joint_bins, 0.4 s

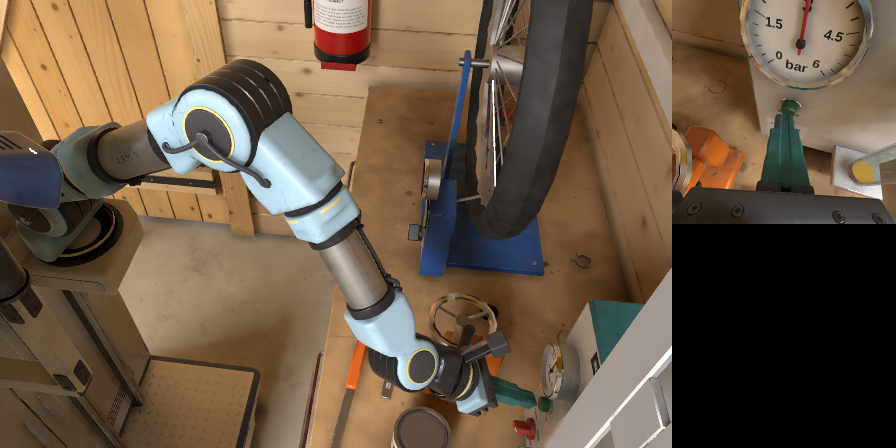R joints 101 51 -13 94 117 34 48, 6 -863 928, 16 -78 -60, -98 -20 0, 0. Torso joints 698. Camera -390 -639 1715, 66 9 -74, 13 -99 -1

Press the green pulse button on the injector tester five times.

128 123 127 137 131 131 123 51 128
